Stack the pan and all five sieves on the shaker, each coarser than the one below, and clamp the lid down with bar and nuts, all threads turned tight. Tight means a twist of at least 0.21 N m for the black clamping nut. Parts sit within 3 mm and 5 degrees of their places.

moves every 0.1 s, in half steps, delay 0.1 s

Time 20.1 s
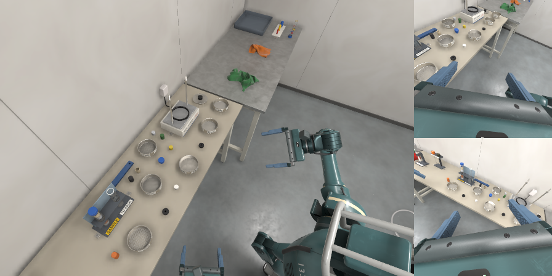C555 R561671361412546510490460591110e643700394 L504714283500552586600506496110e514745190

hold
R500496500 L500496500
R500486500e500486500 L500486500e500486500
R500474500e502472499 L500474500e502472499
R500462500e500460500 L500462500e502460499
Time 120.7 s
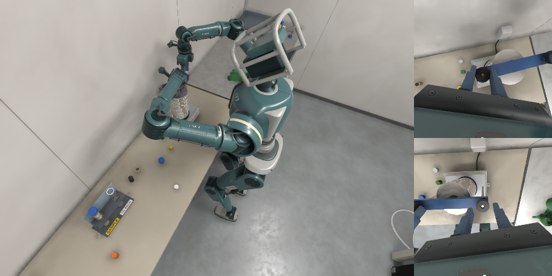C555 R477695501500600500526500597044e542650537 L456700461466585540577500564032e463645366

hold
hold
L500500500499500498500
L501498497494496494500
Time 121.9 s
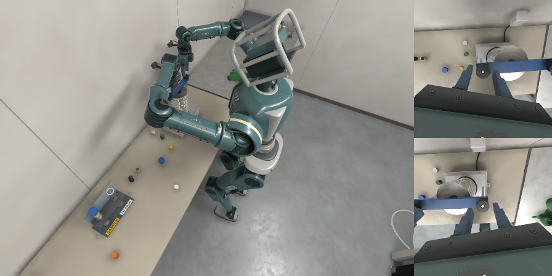C555 R477695501500600500526500597044e542650537 L457697460486598514565499576045e464643377

L504490498483488482500
L504492498487490484500
L502494499490494490500
L500496500
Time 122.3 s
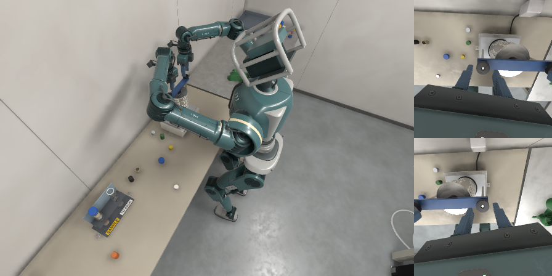C555 R477695501500600500526500597044e542650537 L458695460499600502558499581045e465643384

L499498498497498499500
hold
L500500500
R500500500500492500500 L501502502500496500500
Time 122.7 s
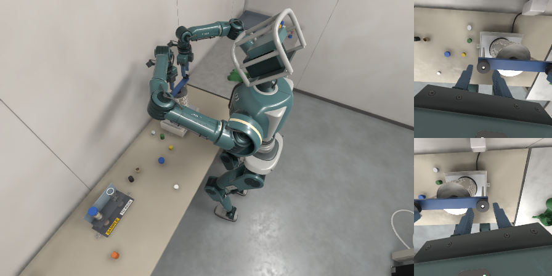C555 R477695501500600500526500597044e542650537 L458694460500600500557500582045e465643386

R500502500500454500500 L500504500500476500500
R502506499500412500500 L500506500500452500500
R502508499500388500500 L500508500501440502500
R502508499500386500500 L500508500501438502500
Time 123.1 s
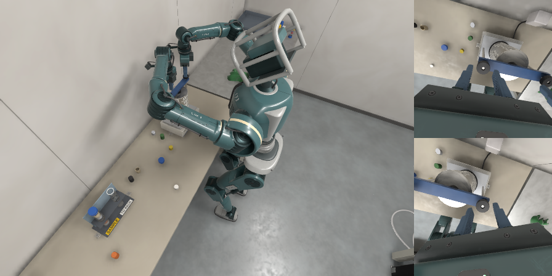C555 R477696501500600500482500598044e542652537 L458695460500600500537500593045e465643386

R501508497500386500500e499510503 L499508498500438500500e504486500
R499508498500386500500e498506501 L499508498500438500500
R499508498500384500500 L502508499500438500500
R502508499500384500500 L502508499500438500500
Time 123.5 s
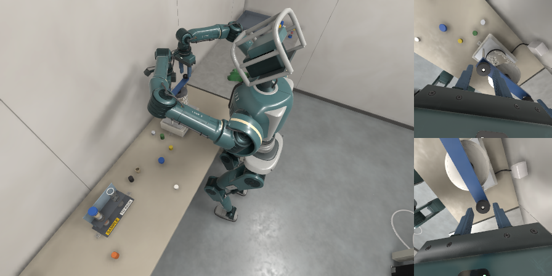C555 R477697500500600500415500553044e541654538 L458697459500600500492500600045e466640385

R502508499501384502500 L500508500498438501500
R500508500501384502500 L500508500498438501500
R500508500500384500500 L500508500500438500500
R500508500500386500500 L500508500500440500500
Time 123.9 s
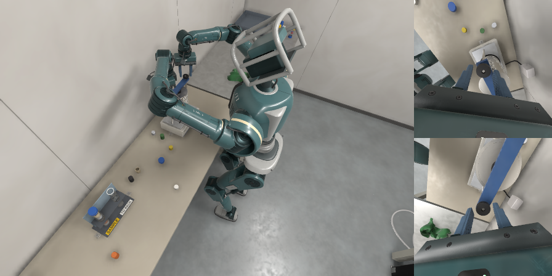C555 R478699500500600500404500471044e541658539 L458698460500600500448500586045e467639386

R500508500500384500500 L500508500500438500500
R500508500500384500500e497504499 L500508500500438500500
R500508500500386500500 L500508500500440500500
R500506500500394500460 L500506500500442500460
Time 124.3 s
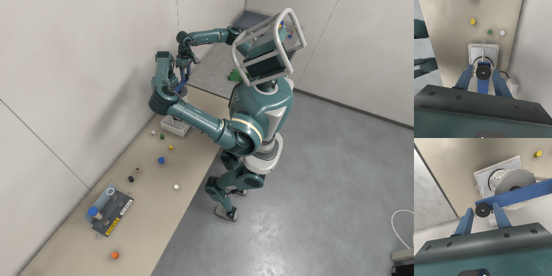C555 R478701500500600499459499409044e541660539 L458700460500600500416500554045e468637386

R500504500500434500460 L500504500498464501460
R500502500501474502460 L500502500500488500461
R500500500500496500467 L502500499500498500500
R499500498500500500500
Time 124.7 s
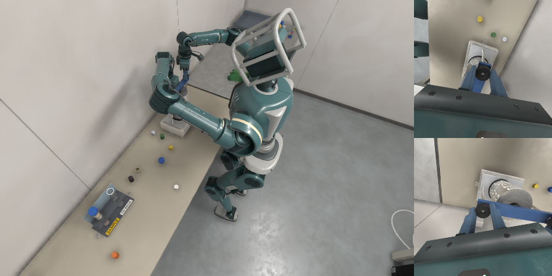C555 R478701501500600499499499400030e541661539 L458701460500600500406500534031e468636387

hold
R499500498500508500500 L502500499500510500500
R499500498500550500500 L502500499500550500500
R499500498500594500500 L502500499500594500500
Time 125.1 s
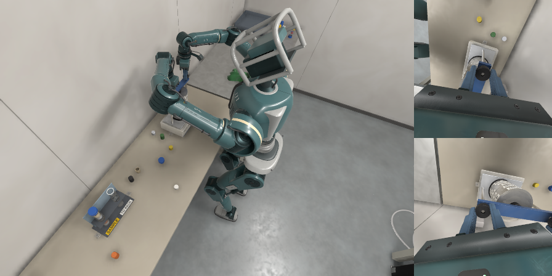C555 R478701501500600499492499400030e540661539 L458701460500600500408500540031e468636387

R499500498500616500500 L502500499502616499500
R499500498500622500500e502488499 L502500499501622497500
R499500498500620500500 L504500498499624498500
R500500500500618500500 L504500498499622498500e494516497
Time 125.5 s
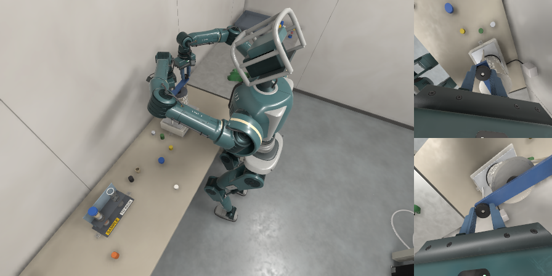C555 R478701500500600500421500439030e541660539 L457701460500600500467500594031e466641386

R502500499499622498500 L504500498499624498500
R502500499499622498500 L504500498499622498500
R502500499499622498500 L503500496499624498500
R502500499499618498500e501484497 L503500496499622498500
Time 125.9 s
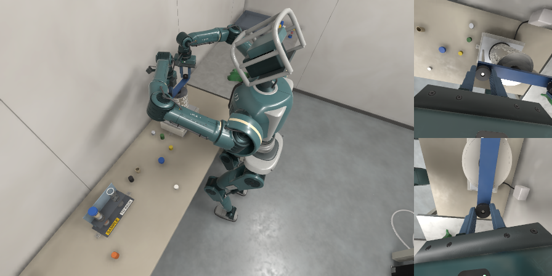C555 R477701500500600500403500523030e541658539 L457701460499600500552500585031e464644385

R502502499499620498500 L503500496498622496500
R502502499497620499500 L503500496498622496500
R502502499498620501500 L502500495499622498500
R502502499497620499500 L502500495499624498500
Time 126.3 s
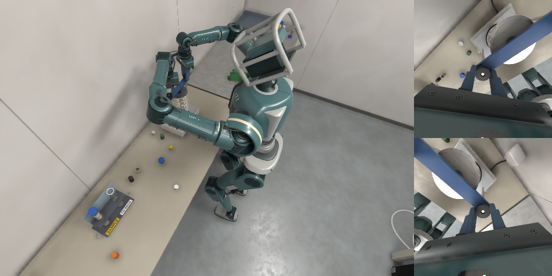C555 R477701500500600500456500590030e541656538 L458701460499600500599501513031e463649386

R502502499497620499500 L502500495499622498500e497508499
R502502499499620498500 L500500496499622498500
R504502498497622499500 L500500496499622498500
R504502498498620501500e504484498 L500500496499620498500
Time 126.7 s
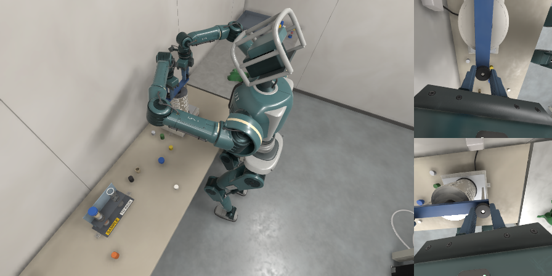C555 R477702501500600500541500591030e542654538 L458701460499600501573501431031e462651385

R504502498497620499500 L498500496499622498500
R503502496497620499500 L498500496497622499500
R503502496498618501500 L498500496497620499500
R503502496498618501500 L498500496497620499500
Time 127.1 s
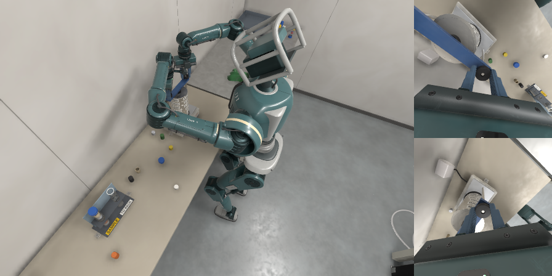C555 R477702501500600500597500525030e542651538 L458701460500600501493501400031e461655385

R501502497498620501500 L499500498497620499500
R501502497498612501500e503484496 L499500498497614499500
R501502497498572501500 L497500499500572500500
L500500500500528500500
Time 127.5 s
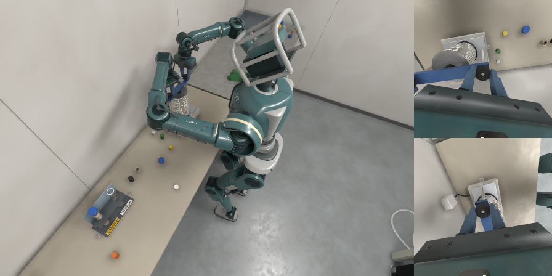C555 R477702501500600500588500453030e543649537 L458701460500600500427500432031e461657385

hold
hold
R500500500500500500500
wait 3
R500500500500500500510 L500500500500500500510
R500500500500500500509 L500500500500500500509
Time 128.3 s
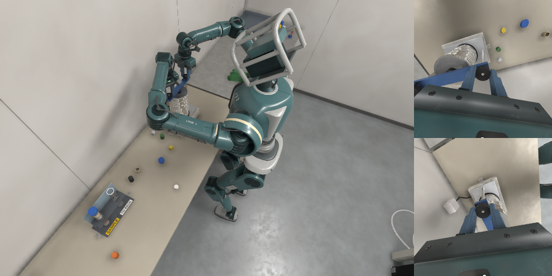C555 R477702501500600500582500442030e543648537 L458701460500600500419500441030e461658385

hold
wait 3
R500500500500496500500 L500500500500496500500
R500500500500458500500 L500500500498460501500
R501500497500412500500 L500500500498414501500
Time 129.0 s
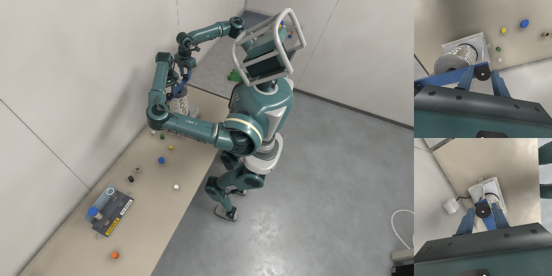C555 R477702501500600500582500443039e543648537 L458701460500600500420500440039e461658385

R502502499500388500500 L500500500500388500500
R500502500500382500500 L498500501501382502500
R500500500500380500500 L500500500500378500500
R500500500500380500500 L500500500500378500500e503486496
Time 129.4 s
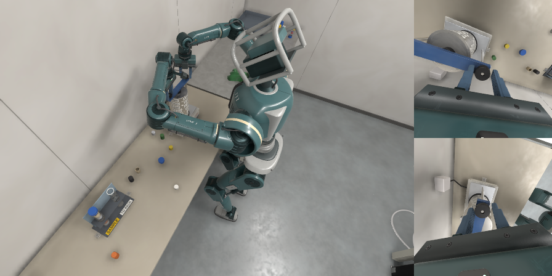C555 R478702500500600500599500513039e542651538 L458701460500600500480500402039e461656385

R500500500500380500500 L500500500498380501500
R500500500500378500500e498506501 L500500500498380501500
R500500500500378500500 L500500500500380500500
R500500500500380500500 L499500498501380502500
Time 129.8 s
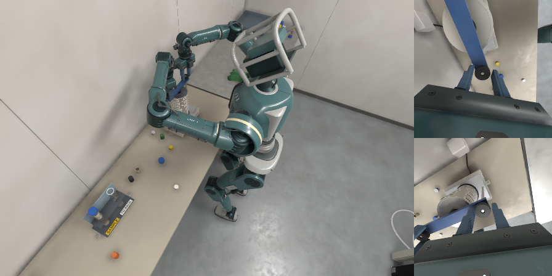C555 R478702500500600500552500585039e542654538 L458701460500600500563500423039e462654386

R500500500500382500500 L500500500499380503500
R500500500498380501500 L500500500498380501500e505482502
R500500500498380501500 L500500500500380500500
R500500500501380502500 L500500500501380502500
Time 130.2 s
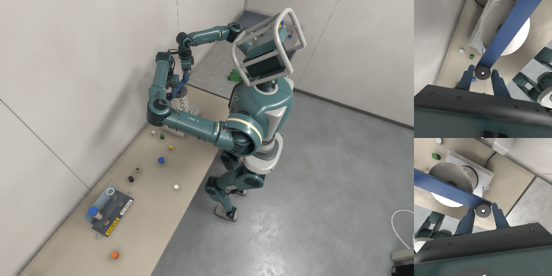C555 R478702500500600499468501595039e541656539 L458701459500600500600500500039e462651385

R499500498501380502500e497504499 L500500500501380502500
R500500500500380500500 L500500500498380501500
R500500500500380500500 L500500500498380501500
R500500500500380500500 L500500500500380500500e507478501
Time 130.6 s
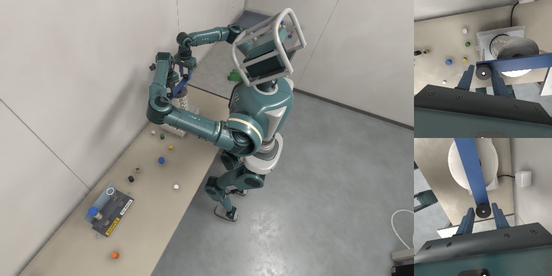C555 R478702500500600499406500535039e541658539 L458701459500600500564500577039e463648385

R499500498500380500500 L500500500501380502500
R500500500501378502500 L502500499498380501500
R500500500501378502500 L500500500498380501500
R500500500500382500500 L500500500501380502500
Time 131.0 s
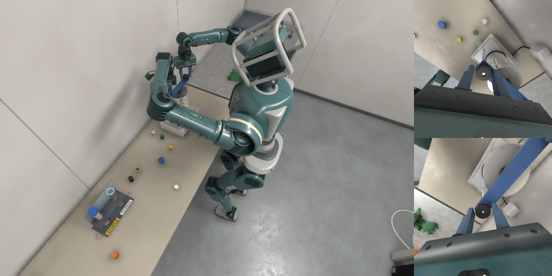C555 R478702500500600499414499449039e541660539 L458701459500600500481500598039e465643385

R500500500502382499500e496500497 L500500500501380502500
R500500500500382500461 L500500500500384500461e514474504
R500500500500418500500 L500500500500420500500
R500500500500466500500 L500500500500466500500
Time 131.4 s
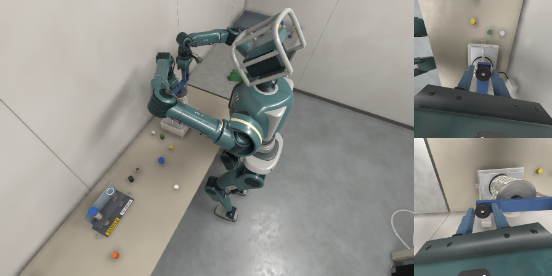C555 R478702500500600500473500404039e540661539 L458701459500600500418500557039e467639386

hold
R497500499501504502500 L502500499499504498500
R497500499500540500500 L502500499499540498500
R497500499500588500500 L502500499499586498500
